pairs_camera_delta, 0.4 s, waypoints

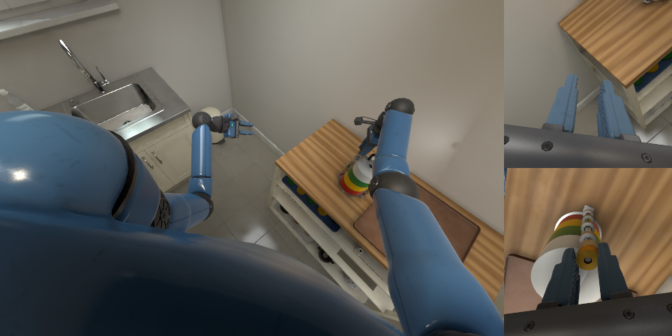R 490 -80 791, 0 51 86, 32 -82 48, 24. L -8 -176 816, 82 0 58, -3 100 3, 26. Base. Camera 1754, 0 -50 -86

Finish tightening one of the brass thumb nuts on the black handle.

R: position x=-1 y=-1 z=-1 rotation rx=+0.4 ry=+14.6 rz=+25.0 grip=-24 | L: position x=+0 y=+0 z=+0 | base forward=+0 left=+0 turn_left=+0.0
